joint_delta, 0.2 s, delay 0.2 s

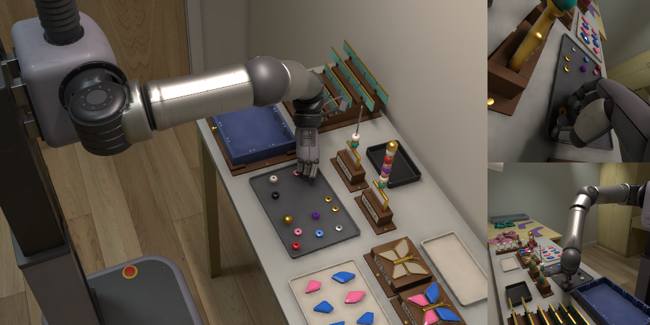R joints 96 8 39 68 109 83 -15, 499 -134 8, 0 0 -100, -42 -91 0, 11, tips 14 23 91, 15 57 91, 6 36 62, -8 34 56. Torso joints 812. Base. Camera -2 -937 1088, 26 61 -75, 92 -39 0

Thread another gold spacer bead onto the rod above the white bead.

R490497498491497495499499t500501500i500500500m500500500r500500500 B500500500
